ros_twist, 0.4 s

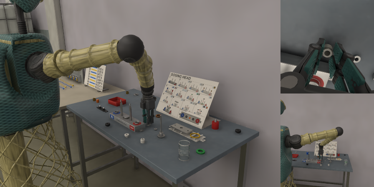R 578 -443 37, -1 0 -100, -8 -100 0, 21. Base. Camera -377 -1515 668, 61 73 -30, 76 -65 -4

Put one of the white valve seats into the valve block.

twist: {linear: {x: -0.012, y: 0.049, z: 0.142}, angular: {x: 0.00, y: 0.00, z: 0.00}}
gripper: {position: 0.018}
cmd_vel: {linear: {x: 0.000, y: 0.000}, angular: {z: 0.000}}
